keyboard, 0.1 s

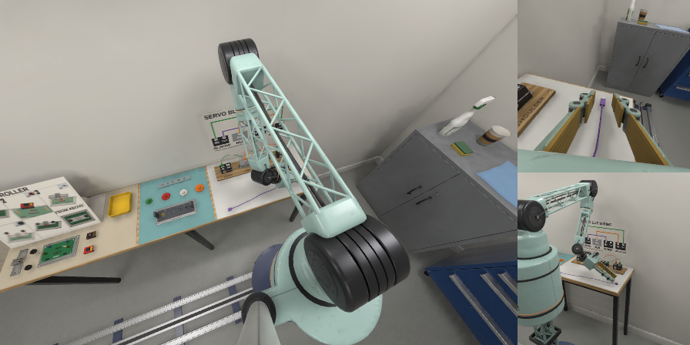R 268 910 559, 74 56 37, 45 0 -90, 44. Base. Head -17 58. Camera 968, 0 85 53, 100 0 0

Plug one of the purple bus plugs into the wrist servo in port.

> d3 f5 x11
